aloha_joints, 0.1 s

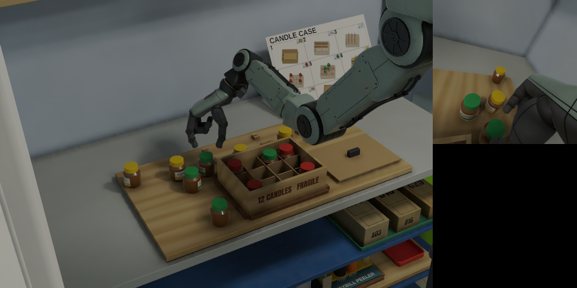R joints 15 35 64 36 -86 -50, 713 -25 951, -14 15 -98, 75 66 -1, 32, tips 20 21 149, 20 92 150, 8 52 89, -14 49 80. Torso joints 754. Base. Camera -394 895 1860, 64 -55 -54, -68 -74 -5
[0.258, 0.605, 1.125, 0.625, -1.500, -0.876, 0.28, 0.020, 0.021, 0.149, 0.020, 0.092, 0.150, 0.008, 0.052, 0.089, -0.014, 0.049, 0.080, 0.754, 0.000, 0.000, 0.000]

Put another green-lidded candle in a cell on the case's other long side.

[0.255, 0.608, 1.092, 0.632, -1.469, -0.883, 0.28, 0.020, 0.021, 0.149, 0.020, 0.092, 0.150, 0.008, 0.052, 0.089, -0.014, 0.049, 0.079, 0.754, 0.000, 0.000, 0.000]
